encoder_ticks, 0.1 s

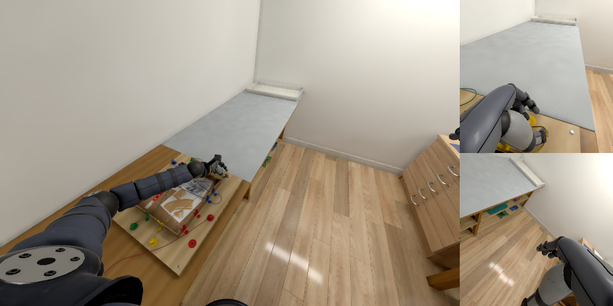R joints -1 128 26 112 113 -65 37, 460 -309 1279, 0 0 -100, 100 0 0, 96, tips 15 -12 123, 21 106 124, 4 106 125, -13 107 122, -28 104 102. L joints 38 48 -55 89 33 -35 85, 640 234 848, 26 -56 -79, -91 -42 0, 16, tips 16 -25 124, 16 -69 125, 6 -43 74, -10 -40 66, -22 -40 58. Torso joints 722. Base. Head 20 40. Camera 130 29 1444, 72 26 -64, 34 -94 0
2041,3502,2348,3318,3334,1313,2469,96,15,-12,123,21,106,124,4,106,125,-13,107,122,-28,104,102,2479,2593,1423,3057,2422,1648,3013,16,16,-25,124,16,-69,125,6,-43,74,-10,-40,66,-22,-40,58,722,0,0,2048,2274,2503

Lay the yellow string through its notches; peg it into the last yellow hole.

2041,3502,2348,3318,3333,1313,2469,96,15,-12,123,21,106,124,4,106,125,-13,107,122,-28,104,102,2484,2602,1429,3082,2426,1627,3017,15,15,-26,124,15,-69,125,6,-43,74,-10,-40,65,-21,-40,59,722,0,0,2048,2274,2503
